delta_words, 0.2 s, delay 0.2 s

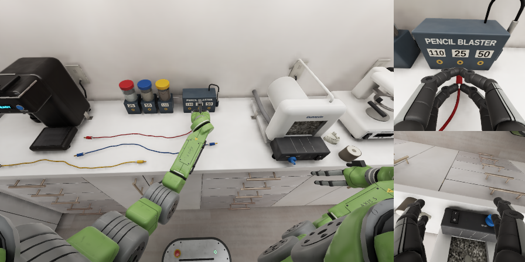R 545 601 266, 3 88 47, -97 13 -18, 126, tips 18 -74 147, 18 74 147, -18 74 147, -18 -74 147. L 14 623 624, -3 53 85, 100 0 3, 0, tips 18 4 145, 18 -5 146, -18 -8 147, -18 9 147. Base. Camera 680, 0 78 63, 100 0 0

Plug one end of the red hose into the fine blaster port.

R right 0r500500500 L right 1 away 18 ccw 1t500471479i500542466m500546464r500454464 B500500500
